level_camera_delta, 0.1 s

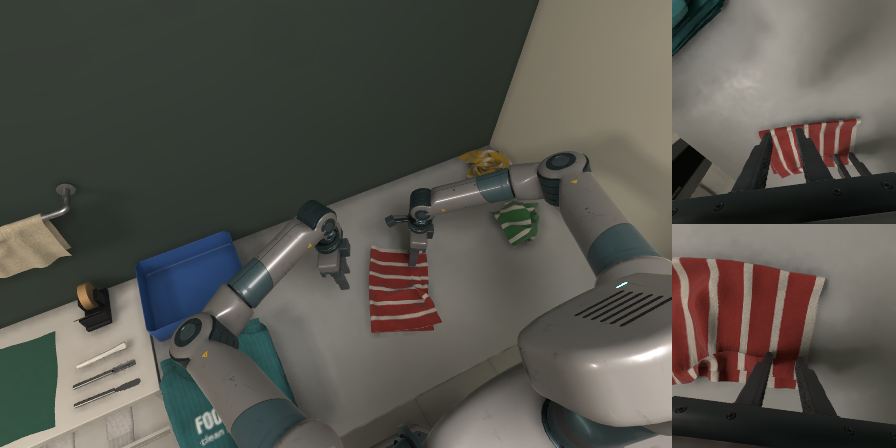R 203 1098 703, 0 100 0, 9 0 100, 37. L -11 947 543, 22 98 -1, 5 0 100, 37. Base. Camera 1119, -3 79 61, 100 4 0

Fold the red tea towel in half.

R500502500500500500500 L500500500 B500500500
